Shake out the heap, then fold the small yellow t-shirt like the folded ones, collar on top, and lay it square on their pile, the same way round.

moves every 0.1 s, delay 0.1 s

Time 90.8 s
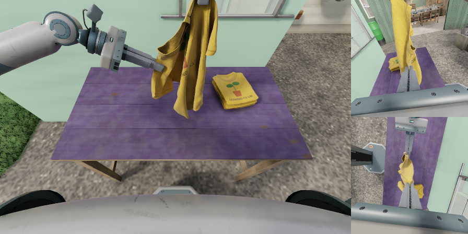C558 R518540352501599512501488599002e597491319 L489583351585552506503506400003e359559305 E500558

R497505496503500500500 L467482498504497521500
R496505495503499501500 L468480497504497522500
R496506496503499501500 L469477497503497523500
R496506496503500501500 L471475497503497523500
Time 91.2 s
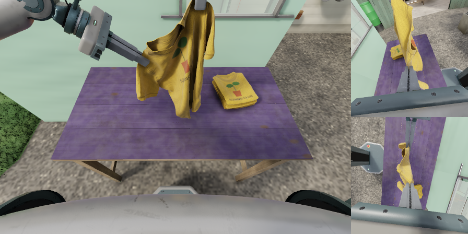C558 R517542352501599516501484599002e597491319 L479578351572569511504511401003e358550304 E500558

R497506496503500500500 L473473497504497523500e512458509
R497506495503500500500 L475472497504497523500e514456509
R497505495503500500500 L477472497504498522500
R496505496503500500500 L480472497504498522500
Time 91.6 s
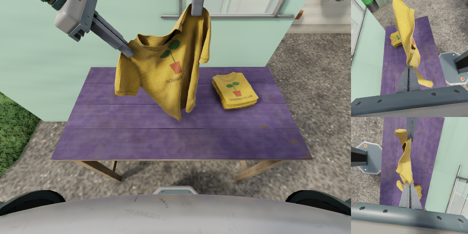C558 R515544350500598519500481598002e597491319 L468569350548586517504517402003e362532307 E500558

R496505496503500500500 L483471497504497521500
R497505496503500500500 L486471497504497520500
R498504496 L489473497503497518500
R498504496502500500500 L491475497503498517500
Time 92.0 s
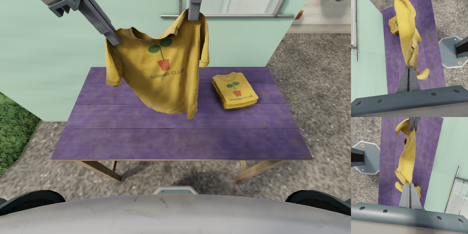C558 R513546350501597523501477597002e596490320 L462559349525594522502522402003e369519310 E500558

R498503497502500500500 L493477498502498515500
R498503497502500500500 L495479498502498514500
R498503497502499500500 L497482498502499512500
L498485498502499510500
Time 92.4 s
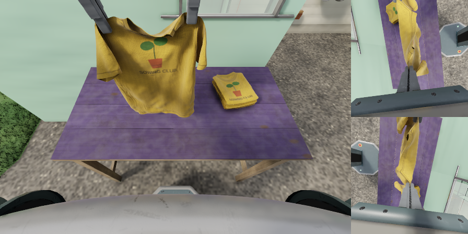C558 R512548349501597525501475597002e595490320 L459552349507597525501525403003e377510313 E500558

R499501498 L499490498
L500495498501499503500
hold
hold
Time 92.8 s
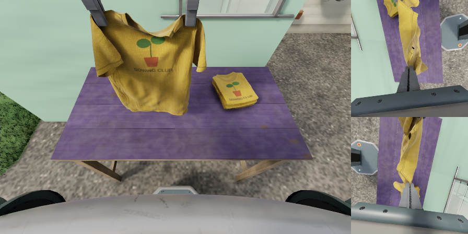C558 R512549349501597525500475597002e595490320 L458549349500597526500526403003e379507313 E500558

hold
hold
hold
R501499499501500500500
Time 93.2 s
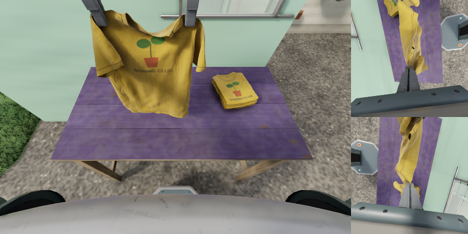C558 R512549349501597525500475597002e595490320 L458549349500597526500526403003e379507313 E500558

hold
hold
hold
hold
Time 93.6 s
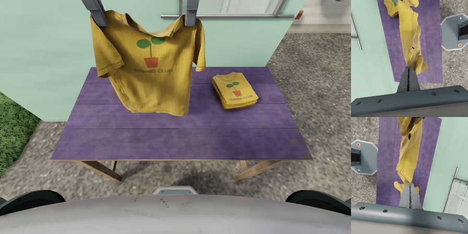C558 R512549349501597526500474597002e595490320 L458549349500597526500526403003e379507313 E500558

hold
R501499498
hold
hold
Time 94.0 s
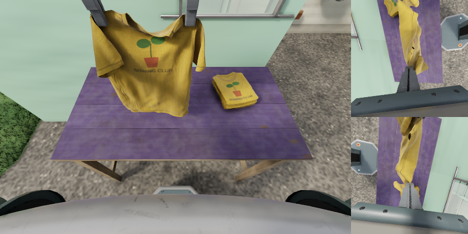C558 R512549349501597526500474597002e595490320 L458549349500597526500526403003e379507313 E500558

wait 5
R502500501495495499500 L500500501496506501500
R503502504490489498500 L499501504491512503500e505503507
R503504509487483497500 L498504508487517503500e508499506
R503507512486481497500 L498506512486519503500e510498507
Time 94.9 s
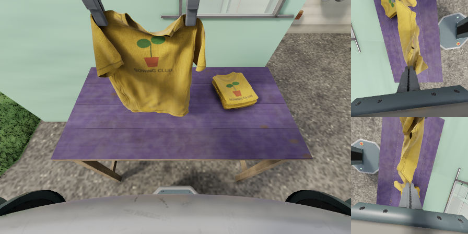C558 R512549349500598521495479598002e595492322 L458549350501598522494522403003e380508315 E500558

R503508512486480498500 L498508512486520502500e512500509
R503508509487480498500 L498507509487520502500e511499508
R503508506491481499500 L499507506491519501500e509500507
R502502506495484499500 L500501506496516501500e507500505
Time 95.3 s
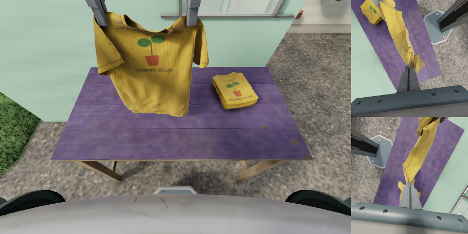C558 R513552354500600503469498595002e592501327 L457552354500600503468503405003e384507316 E500558

R502473516499490500500 L500472517499510500500e516490506
R501439529500495500500e474471491 L500440530500505500500e530475506
R501427532e468452479 L501428532e536456498
R501471507e488466482 L501472506e514466488
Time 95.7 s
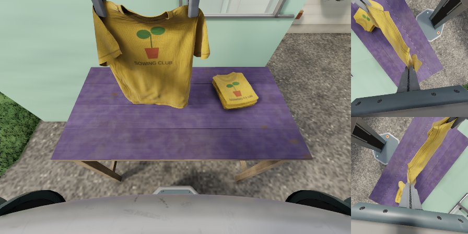C558 R513541361500600499458501591002e586494325 L457541361501600499457500410003e391500317 E500558

R501527477e513493491 L501527477e486491484
R501567456e530516502 L500566456e467517487
R501541473e518513504 L500541473e480515496
R501489506e495499502 L500489505e506497503
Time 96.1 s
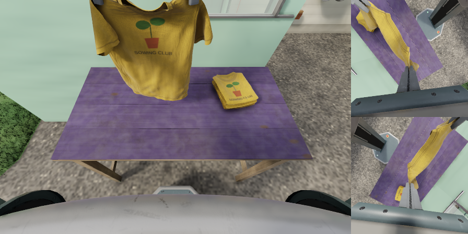C558 R513548355501600501458499591002e591493323 L457548355500600501457501410003e385499313 E500558

R500441535e472486499 L501441534e532477507
R501441534e470485498 L502441534e535469502
R502489504e493498500 L501488504e510485495
R502540473e518513503 L500539473e481507491
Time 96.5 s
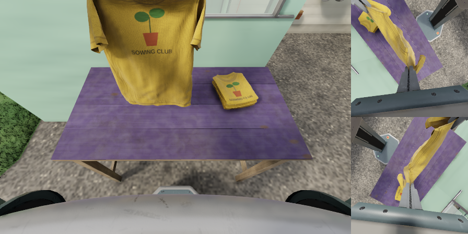C558 R513535363500600499458501591002e585489322 L457535363501600499457500410003e393491312 E500558

R501567456e529522506 L500567456e467523493
R500530478e513512504 L500531478e485512499
R500477511e490496501 L500478511e512495505
R500434539e468483498 L501434539e536479510
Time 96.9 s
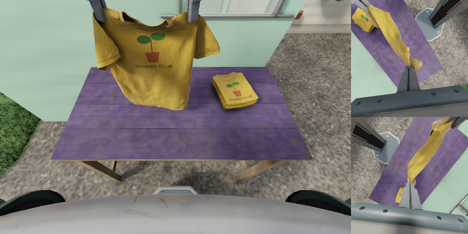C558 R513549355501600501458499591002e591492323 L457549355500600501457501410003e387495311 E500558

R502449530 L502448530
R502500498 L502499498
R502550468 L501549467e475518496
R500570454 L499570454e466526495
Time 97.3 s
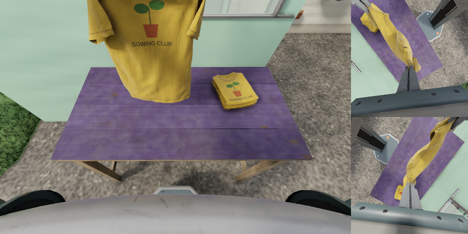C558 R513536363500600500458500591002e585489322 L457536363501600500457500410003e392491311 E500558

R500551465 L499551465
hold
R501501497 L501502498
R501492503 L502492503
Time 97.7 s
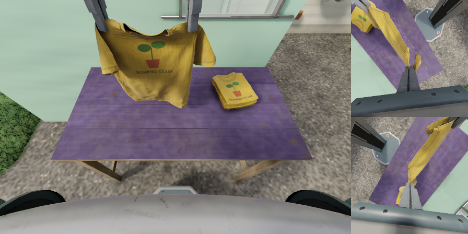C558 R513555351501600501458500591002e593495324 L457555352501600501457501410003e383498310 E500558

R501491503 L502491503
hold
hold
hold
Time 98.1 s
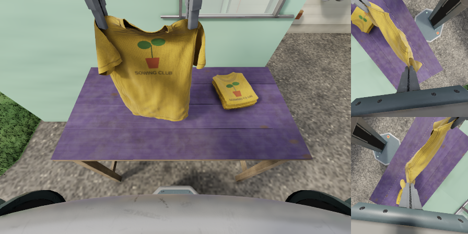C558 R513553352500600500458500591002e592494323 L457553352500600500457500410003e384497310 E500558

hold
hold
hold
R501499498
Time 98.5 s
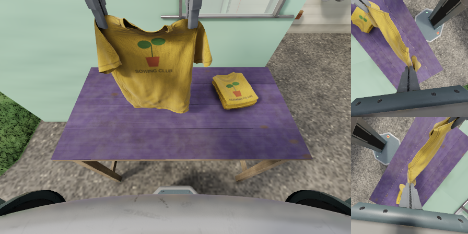C558 R513553352500600500458500591002e592494323 L457553353501600500457500410003e384497310 E500558

hold
hold
hold
hold
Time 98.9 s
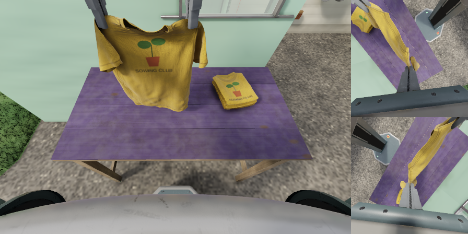C558 R513553352500600500458500591002e593494323 L457553353501600500457500410003e384497310 E500558

hold
hold
hold
hold
